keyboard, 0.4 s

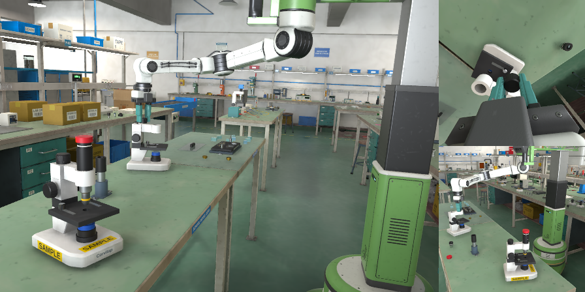R -322 186 1527, -1 100 0, -71 -1 -70, 30. Base. Camera 422, 1 19 98, 100 -5 0

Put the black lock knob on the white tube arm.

> a33 r15 w55 q13 x30
